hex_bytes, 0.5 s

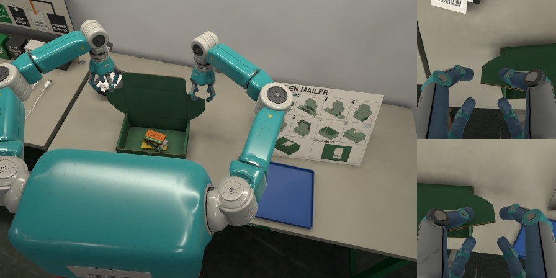R 33 899 824, 0 100 -5, 70 -4 -72, 47, tips 0 -30 123, 31 0 123, 0 31 123, -30 0 123. L -315 899 850, -1 100 -4, 80 3 59, 48, tips 0 31 123, 31 0 123, 0 -31 123, -31 0 123. Base. Camera 1983, 5 82 57, 100 -6 0

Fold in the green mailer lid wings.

8077CCA0C8027F88A19F580080080080080080080080080080080080081782B9FD8037FB7729EB800800800800800800800800800800800800800800800
